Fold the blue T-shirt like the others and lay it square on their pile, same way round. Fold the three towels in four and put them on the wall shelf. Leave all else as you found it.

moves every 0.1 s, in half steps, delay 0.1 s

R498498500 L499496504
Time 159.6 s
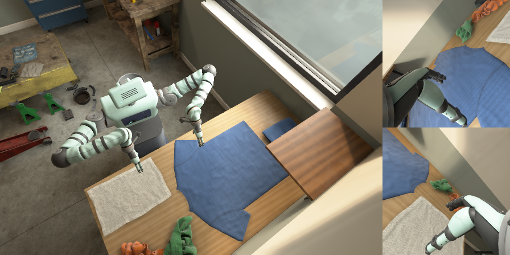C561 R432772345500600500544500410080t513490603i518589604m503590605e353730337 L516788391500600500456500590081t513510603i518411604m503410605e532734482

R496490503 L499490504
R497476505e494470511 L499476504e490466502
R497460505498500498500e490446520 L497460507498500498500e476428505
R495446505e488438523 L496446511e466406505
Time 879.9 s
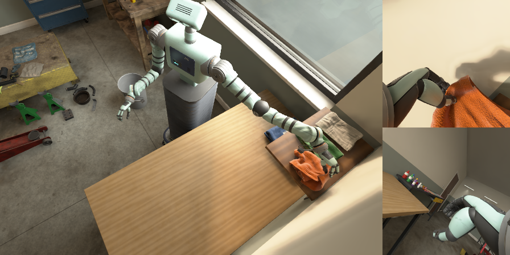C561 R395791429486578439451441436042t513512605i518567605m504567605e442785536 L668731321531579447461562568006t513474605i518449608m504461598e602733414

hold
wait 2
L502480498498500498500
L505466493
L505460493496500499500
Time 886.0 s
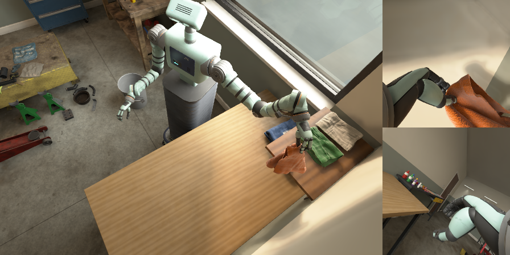C561 R395791429486578439451441436042t513512605i518567605m504567605e442785536 L616691335511587452484549585006t514474605i518449608m504462597e599728409

L436500515507510503500
L436498515506512501500
L436498515504512501500
L436498515505510503500
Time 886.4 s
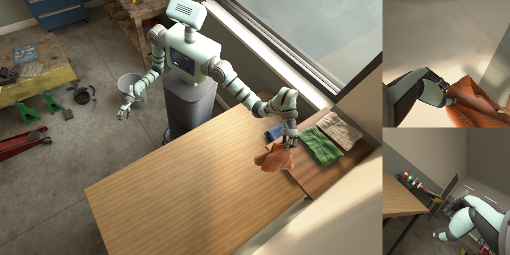C561 R395791429486578439451441436042t513512605i518567605m504567605e442785536 L602692338507589455490546588006t514474605i518449608m504462597e599729409

L436498515505510503500
L438502515504510501500
L440504515506510501500
L440506515506510501500
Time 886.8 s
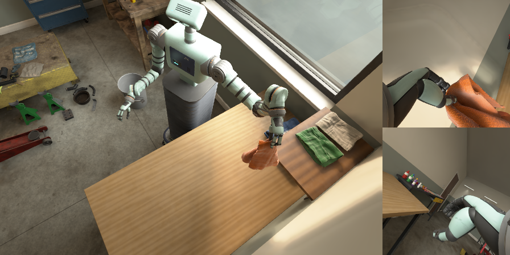C561 R395791429486578439451441436042t513512605i518567605m504567605e442785536 L588693341503590457496543590006t514474605i518449608m504462597e600728410

L440508515504510501500
L442508514504510501500
L442508514504510501500e500496498
L442508514504508501500e497492495
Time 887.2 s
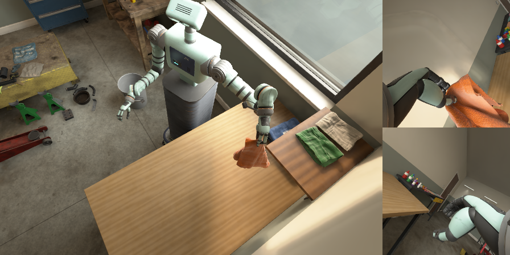C561 R395791429486578439451441436042t513512605i518567605m504567605e442785536 L574695344500592461502539592006t514474605i518449608m504462597e601726411

L442508514506508501500
L442508514506508499500
L442510516504508499500
L442508516504510501500
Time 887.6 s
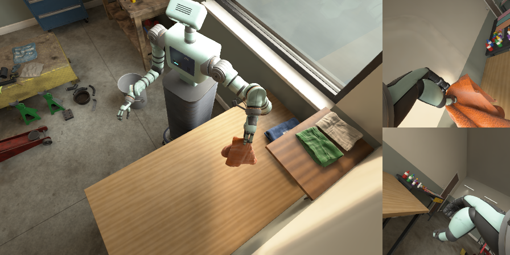C561 R395791429486578439451441436042t513512605i518567605m504567605e442784536 L562698347498593464508536593006t514474605i518449608m504463597e601723410

L442508514504510501500
L444508514504508501500e494484489
L444510514506508501500
L442510514506510499500
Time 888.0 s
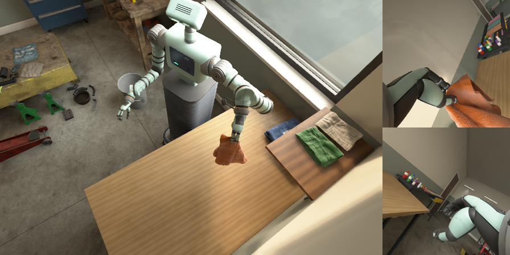C561 R395791429486578439451441436042t513512605i518567605m504567605e442785536 L549701350496595468514533594005t515474605i518449608m504463597e601719408

L440508516504510499500
L442508516504508501500
L444508514504508501500
L442508514504508501500e489468488
